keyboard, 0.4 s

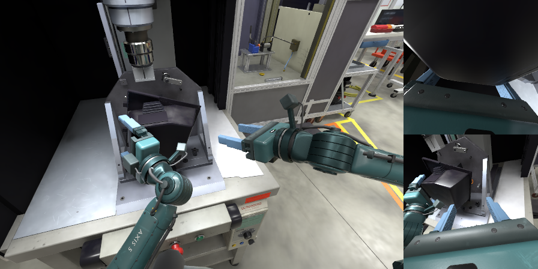R 81 295 360, -67 34 66, 72 9 68, 70. L -202 316 366, -70 -4 71, -18 98 -13, 107. Base. Head -9 40. Camera 564, 0 64 77, 100 0 0

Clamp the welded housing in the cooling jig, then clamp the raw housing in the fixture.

L> a3 f1 w18 e1 x17
